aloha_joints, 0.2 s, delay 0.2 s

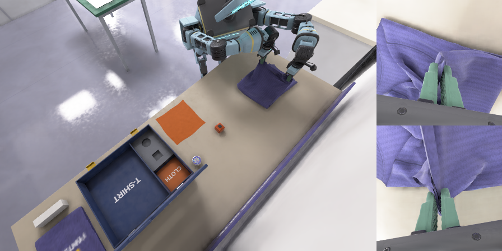R joints 138 -10 -84 78 102 -90 64, 430 158 950, 2 10 -100, 43 -90 -8, 7. L joints 140 31 -97 72 98 -98 65, 625 241 947, 1 8 -100, 43 -90 -7, 7. Torso joints 303. Base. Camera 1173 -563 1850, -44 8 -89, 31 95 -6
[2.437, 0.544, -1.684, 1.249, 1.715, -1.718, 1.134, 0.06, 2.406, -0.168, -1.472, 1.369, 1.781, -1.577, 1.121, 0.07, 0.303, 0.000, 0.000, 0.000]

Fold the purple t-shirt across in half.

[2.419, 0.611, -1.719, 1.336, 1.663, -1.736, 1.146, 0.07, 2.327, -0.189, -1.465, 1.393, 1.732, -1.458, 1.153, 0.07, 0.303, 0.000, 0.000, 0.000]
